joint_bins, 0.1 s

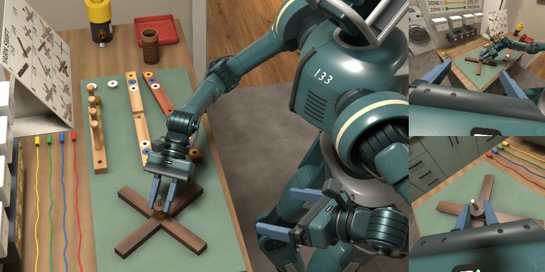R joints 40 20 -57 100 -135 52 0, 497 70 73, 40 69 -60, 86 -50 0, 29. L joints -41 51 79 132 125 -74 142, 297 346 330, 64 -66 -39, -75 -66 -11, 110. Torso joints 439. Base. Camera 582 1043 1221, -14 -71 -69, -98 20 0

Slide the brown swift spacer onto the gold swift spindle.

128 128 128 128 129 128 128 103 128 128 128 128 128 128 128 255 128 128 128 128
